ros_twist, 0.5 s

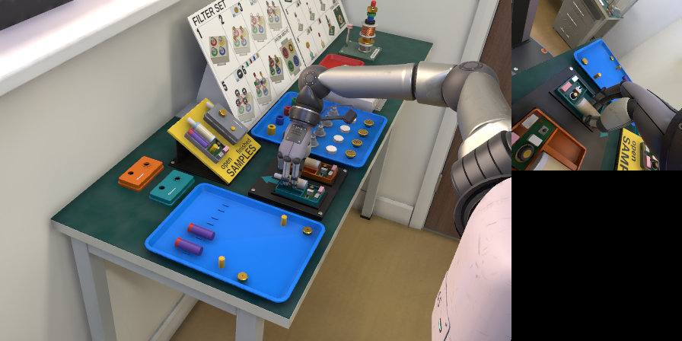R 369 -419 35, -1 -1 -100, 20 98 -1, 17, tips 13 24 104, 20 53 106, 6 53 105, -8 36 48. Base. Camera 259 443 697, 17 -78 -60, -96 -26 6

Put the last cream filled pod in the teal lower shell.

twist: {linear: {x: 0.000, y: 0.000, z: 0.000}, angular: {x: 0.00, y: 0.00, z: 0.00}}
gripper: {position: 0.026}
thumb: {thumb_x: -0.001, thumb_y: -0.014, thumb_z: 0.001}
index: {index_x: 0.001, index_y: 0.015, index_z: 0.000}
middle: {middle_x: 0.000, middle_y: 0.013, middle_z: 0.000}
ring: {ring_x: 0.000, ring_y: -0.001, ring_z: 0.002}
cmd_vel: {linear: {x: 0.000, y: 0.000}, angular: {z: 0.000}}
